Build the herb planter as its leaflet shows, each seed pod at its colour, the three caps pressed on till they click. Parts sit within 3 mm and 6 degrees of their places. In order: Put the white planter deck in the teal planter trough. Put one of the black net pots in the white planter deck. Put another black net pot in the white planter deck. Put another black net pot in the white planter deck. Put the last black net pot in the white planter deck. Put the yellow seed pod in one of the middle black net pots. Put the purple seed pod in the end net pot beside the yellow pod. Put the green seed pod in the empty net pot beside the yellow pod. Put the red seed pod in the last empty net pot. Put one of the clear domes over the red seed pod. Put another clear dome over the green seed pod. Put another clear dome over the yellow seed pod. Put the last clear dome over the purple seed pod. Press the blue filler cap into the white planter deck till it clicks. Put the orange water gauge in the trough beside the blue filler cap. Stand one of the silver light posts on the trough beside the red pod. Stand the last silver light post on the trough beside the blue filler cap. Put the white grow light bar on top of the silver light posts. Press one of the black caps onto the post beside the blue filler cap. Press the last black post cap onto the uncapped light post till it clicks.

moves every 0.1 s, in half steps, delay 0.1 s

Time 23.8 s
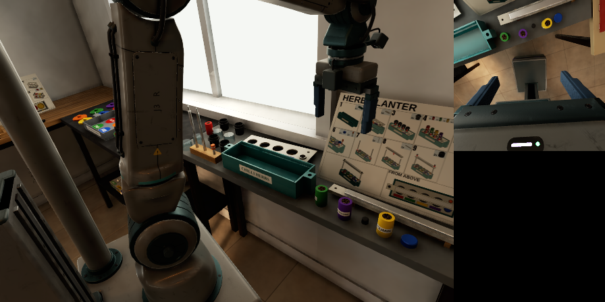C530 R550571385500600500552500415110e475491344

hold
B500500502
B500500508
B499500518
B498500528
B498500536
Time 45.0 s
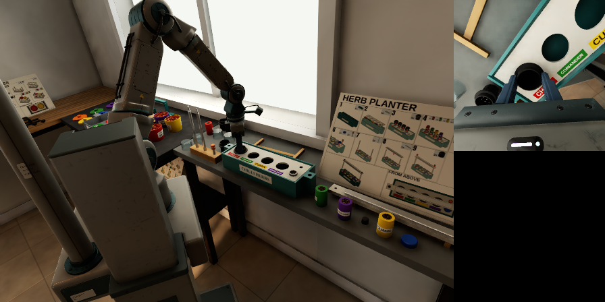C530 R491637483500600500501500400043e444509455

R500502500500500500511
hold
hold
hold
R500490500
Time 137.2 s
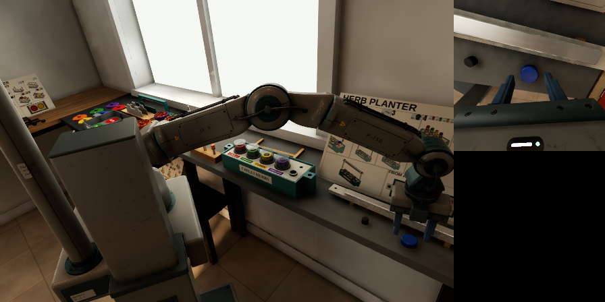C530 R592649370500600500587500451053e513558392

R500522500
R500518500
R500510500
R500504500
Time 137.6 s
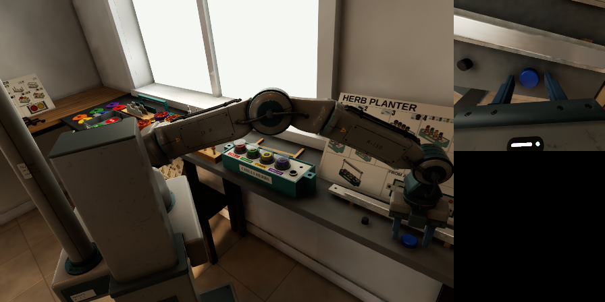C530 R592653370500600500587500451053e514560392

hold
R500500500500500502473
hold
hold
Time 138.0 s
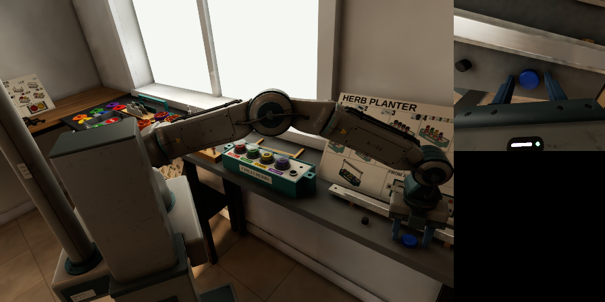C530 R592654370500600500587500451048e514561392

hold
R498498500
R496486504
R489472513
R471460531500496500500
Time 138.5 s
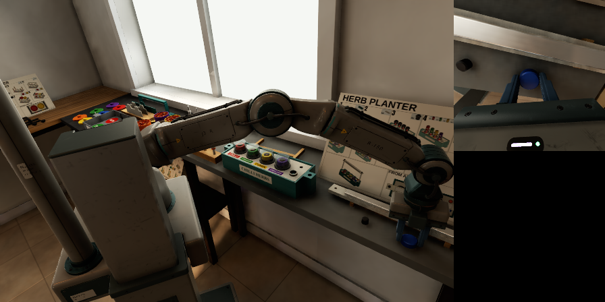C530 R592653370499600500587501451035e513560392

R453458551500494500500
R441460567500492500500e464408556
R433466573500490500500
R432470576500492500500
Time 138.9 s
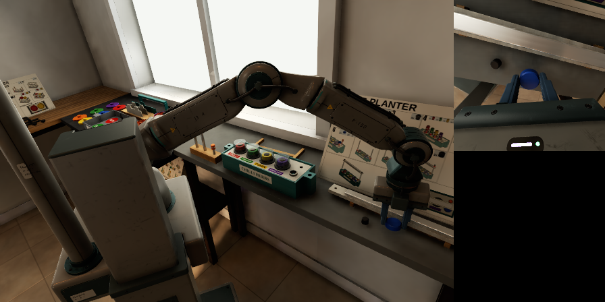C530 R581644382500600500589500455035e506539403

R430472576500492502500
R430474578500492502500
R430476580500492502500
R430478578500492500500
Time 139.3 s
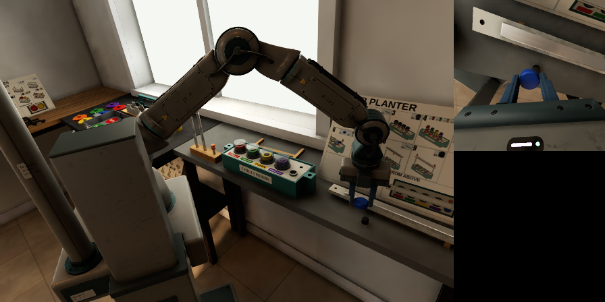C530 R566638398500600500592500461035e495525413

R430478576500490500500
R430478576500490502500
R430480578500492502500
R430482578500492502500
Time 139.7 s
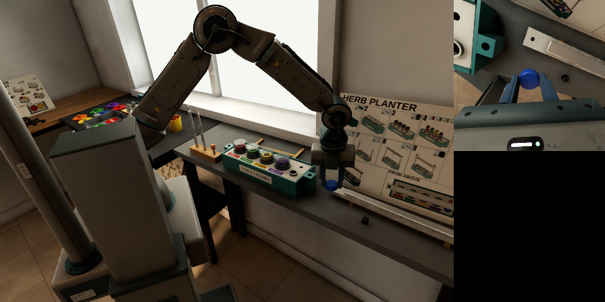C530 R553634413500600500594500467035e487517418

R430484578500492500500
R433490573500492500500
R441498567500492500500
R459508547
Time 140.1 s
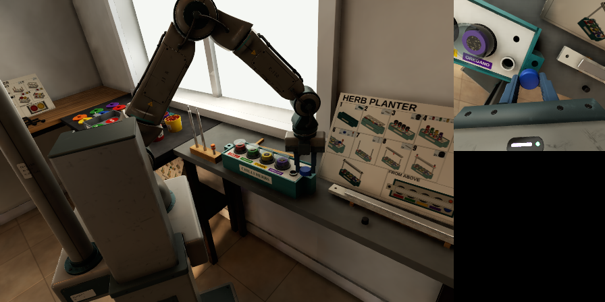C530 R538631429501600500596499472035e476509425

R476514525500498502500
R491512509500498502500
hold
hold
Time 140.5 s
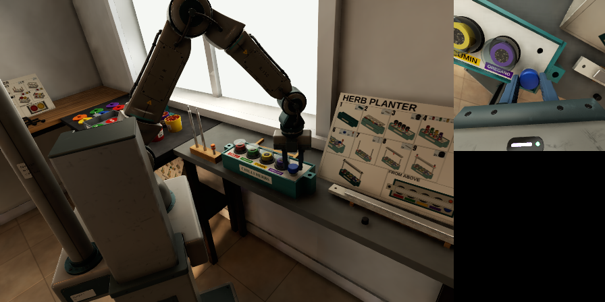C530 R532633435500600500597500475035e473509428

hold
R500508500
R500516502
R500520502
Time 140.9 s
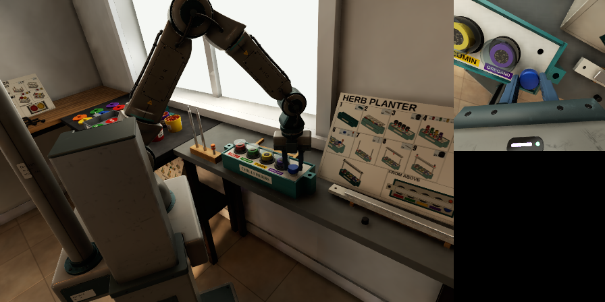C530 R532634435500600500597500475035e474509428

R500520500
R500518500
R500514500
R500514500
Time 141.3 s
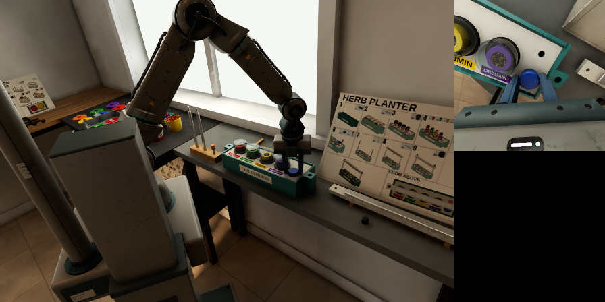C530 R532637436500600500597500475035e476511428

hold
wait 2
R500506500
R500500500500500500511
hold
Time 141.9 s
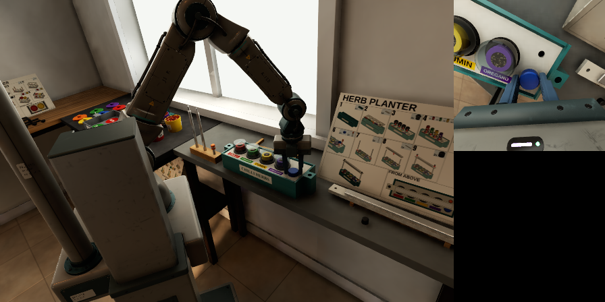C530 R532637436499600500597501475044e476511428

R504500500
hold
R502496500
R500482500
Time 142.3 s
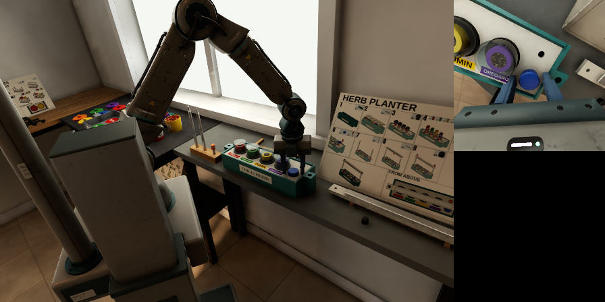C530 R532637436500600500597500475046e476511428

R500464500
R498438500
R496418500
R487410507500498500500
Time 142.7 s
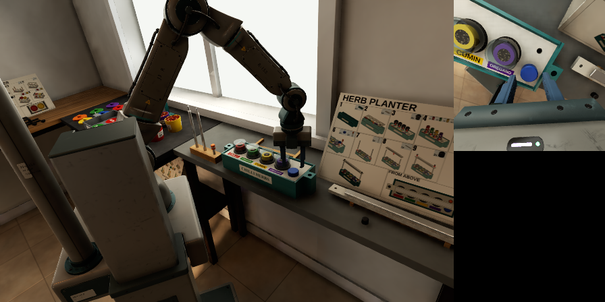C530 R533627436500600500597500475046e472507427

R472420519500496500497
R446450540498494502500
R425482556498492502500
R416504565500492500500
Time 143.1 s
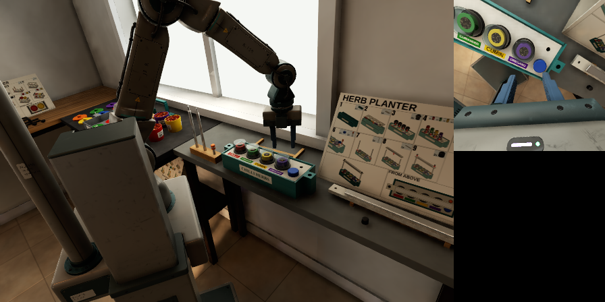C530 R524613441500600500598500478046e460500424

R412510566502492500500
R412512564500492500500
R414514563500492500497
R414516565500490502500
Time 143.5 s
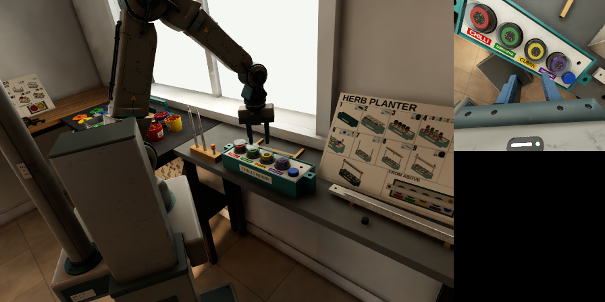C530 R506616455501600500599499484040e450496425

R417516567500492502500
R419520569500492500500
R421522571500492500497
R423524570500492502500
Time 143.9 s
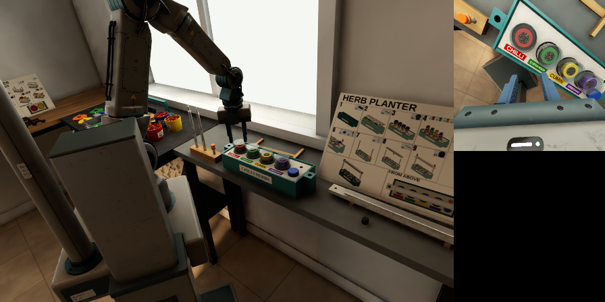C530 R488619469501600499600499490037e444496429

R425528574502492502500
R430530576502492500500
R432532578500492500497
R440534577500492500500
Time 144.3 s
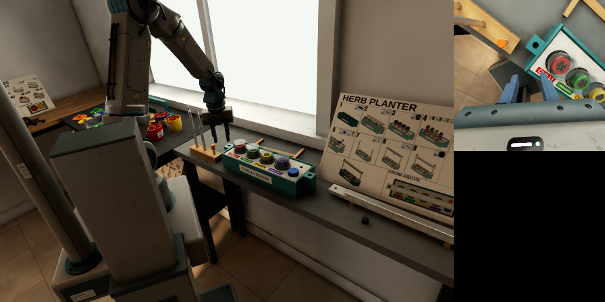C530 R471626487500600500600500497034e439499441

R451534570500492500500
R467528550
R481520528502498502500
R491510511
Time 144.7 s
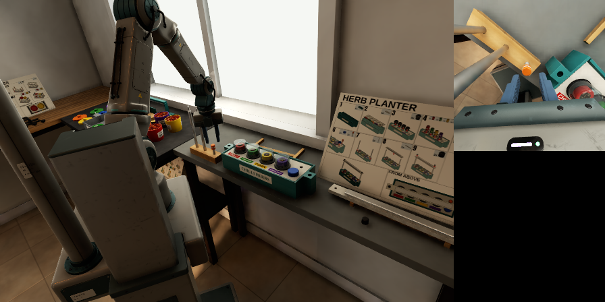C530 R463632498500600500600500501034e438504450

hold
R500500500
hold
R502502500
R500510500
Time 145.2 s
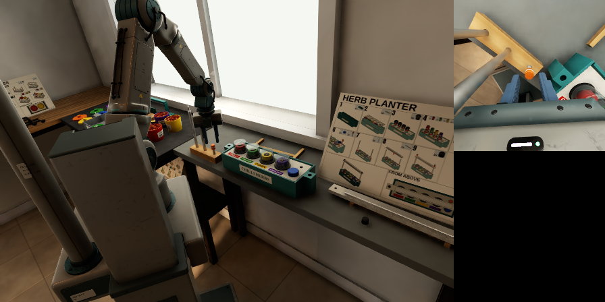C530 R463633498500600500600500501034e438504450

R500518500
R500526500
R500528502
R500524500
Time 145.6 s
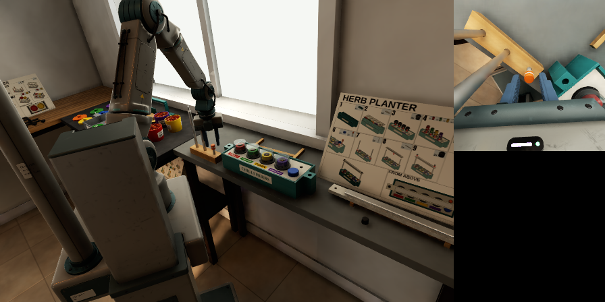C530 R463638498500600500600500501034e440507453

R500514500
R500506500
R500502500
hold
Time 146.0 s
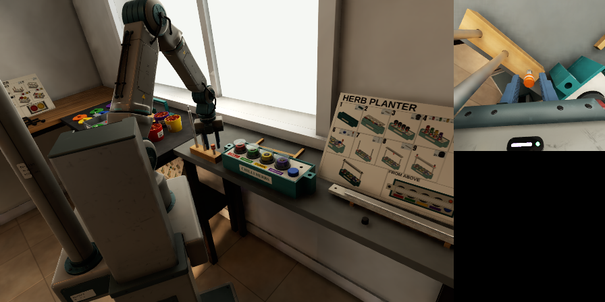C530 R463640498500600500600500501034e440508455

R500500500500500500475
hold
hold
hold
R500498500
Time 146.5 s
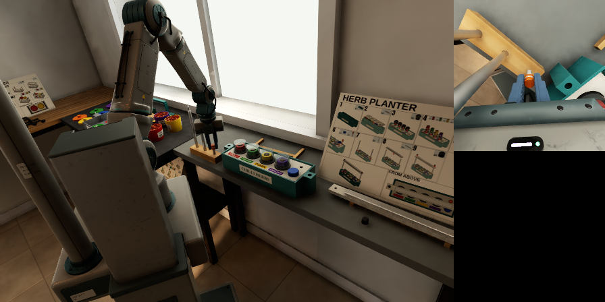C530 R463640498500600500600500501016e440508455

R500484500
R500468498
R500452498
R502446498
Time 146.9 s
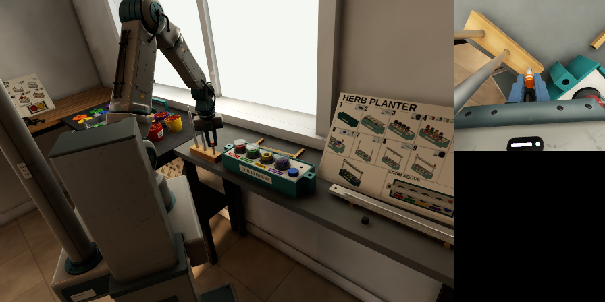C530 R463634498500600500600500501016e439505451

R509444487
R517446472500502500500
R533444454500506500500
R548442439498506500500
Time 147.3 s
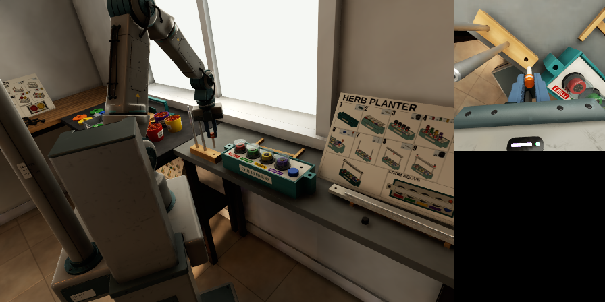C530 R466624494500600501600500500016e437500444

R559442431498506500500
R565448431500508500500
R573456434500508500500
R578462435500506500500
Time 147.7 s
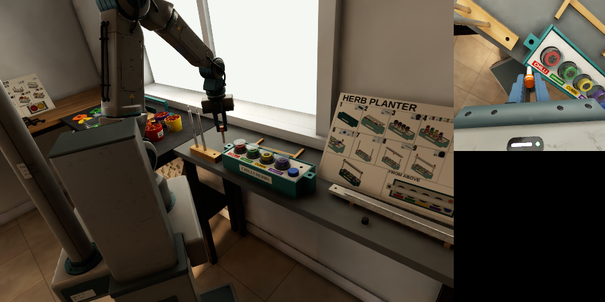C530 R478612480500600501600500494016e437495430

R584468437498506498500
R586476439498508498500
R591484444500508500500
R593490446500508500500
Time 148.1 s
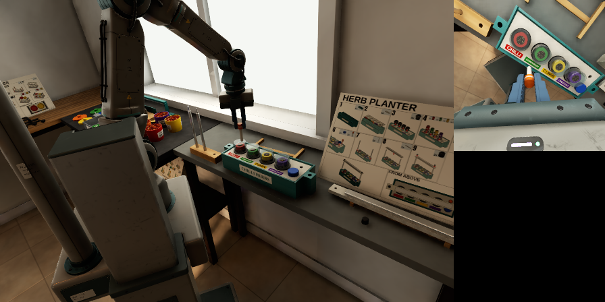C530 R499605466500600500599500489016e442494424

R595496448500508500500
R597500450500506498500
R597508452500508498500
R595514450500508498500
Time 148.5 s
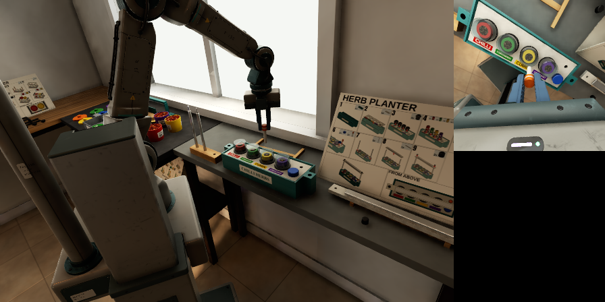C530 R517605457500600500599500484016e449496426

R591526452500508500500
R588536455500508500500
R573554464500508498500
R552564474500506498500
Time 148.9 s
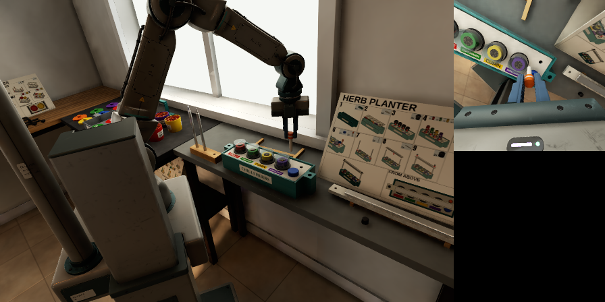C530 R536611447499600500598501478016e463503429

R527558485500504498500
R512540495
R502520500500502500500
hold
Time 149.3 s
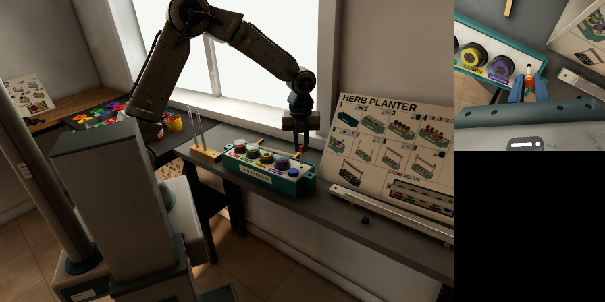C530 R541622444500600500597500475016e472510431

hold
hold
R500508500500500498500
R500516502
R500520502
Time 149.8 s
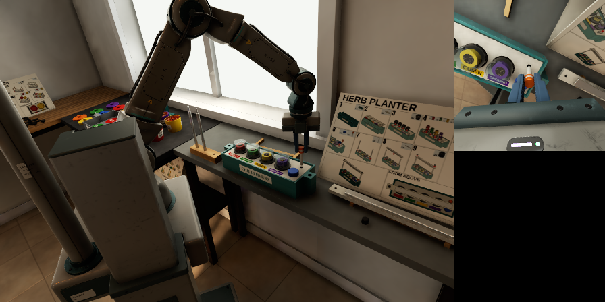C530 R541623444500600500597500475016e473510431

R500520500
R500526498
R500534500
R500540500
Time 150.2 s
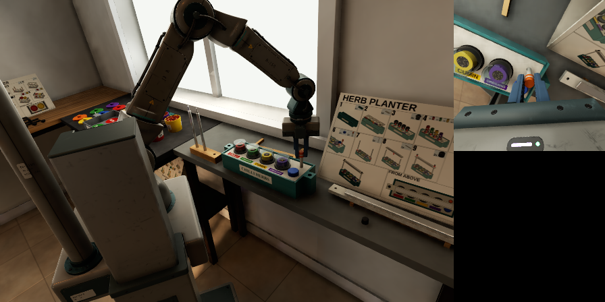C530 R541628444501600500597499475016e475512432

R498540500
R498534500
R500524500
R500512500
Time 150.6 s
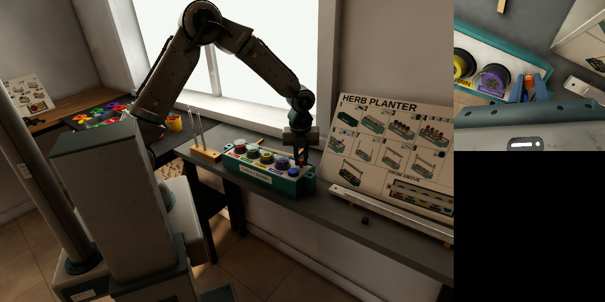C530 R541636444501600500597499475016e479516434

R500504500
hold
hold
R500500500500500500511
hold
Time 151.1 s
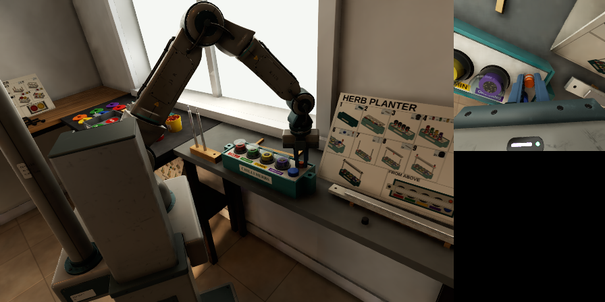C530 R541637444501600500597499475016e479516434

hold
hold
R500490500
R500474500
R496452502
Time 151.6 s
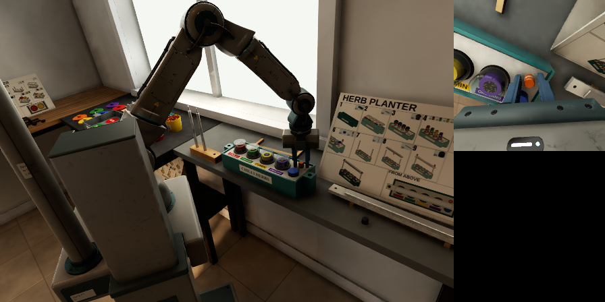C530 R541636444501600500597499475027e478515434

R487430507500498500500
R470418519
R451420531500496500500
R436430543
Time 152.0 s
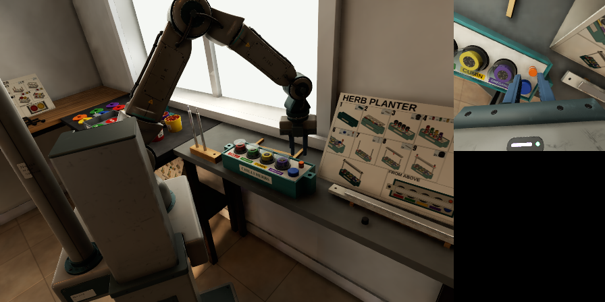C530 R538623446501600500597499476027e471509432

R429438550500496502500
R423448552500496502500
R421454553
R417460555498496500500
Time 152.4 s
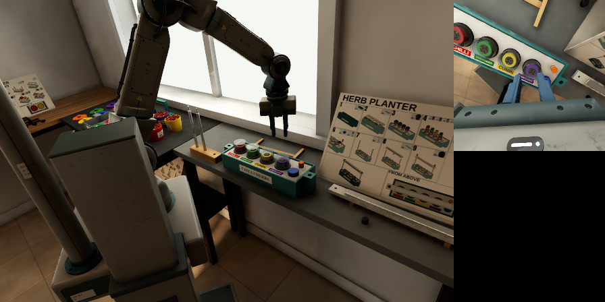C530 R524610456501600500598499479027e456500430

R416464557
R416466559500496502500
R416468559
R416470557500496502500
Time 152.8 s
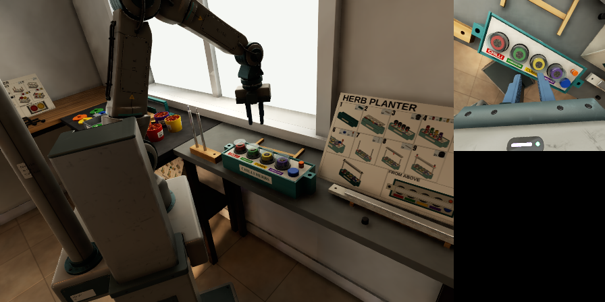C530 R506602468501600500598499481027e444495427

R414474559
R414476561500496500500
R416478561
R414480563500498502500
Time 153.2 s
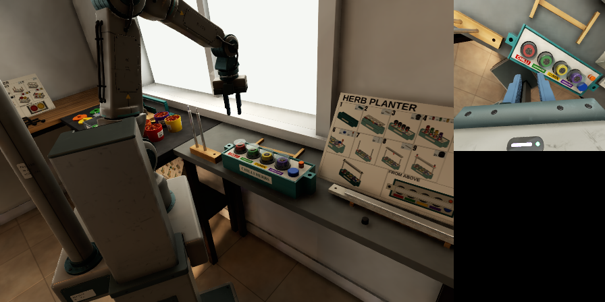C530 R488596480501600500599499483027e436493424

R416484565500496502500
R416490565
R416496565500496500500
R421500567
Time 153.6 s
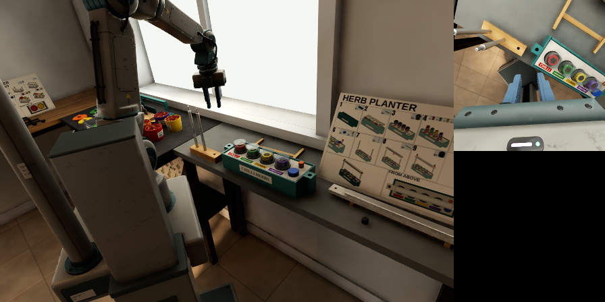C530 R468593495501600500599499486027e430493427

R426504564500498502500
R443508552502498502500
R463512532
R482510516
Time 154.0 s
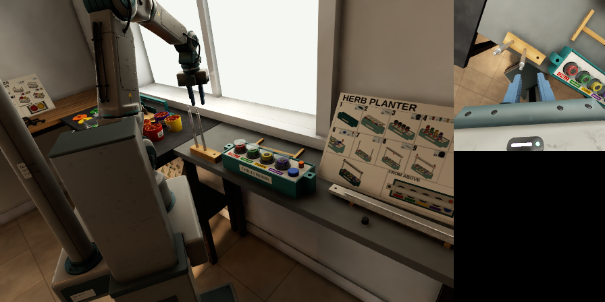C530 R455593507500600500599500487027e429494433

hold
R498502502
R500500500
hold
R502506500
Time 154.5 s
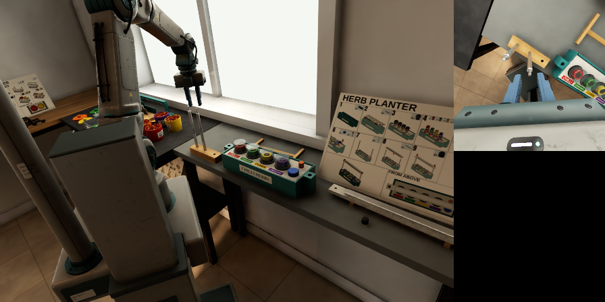C530 R452595509500600500599500487027e428495434

R502516502
R500528502
R500540502
R500550500
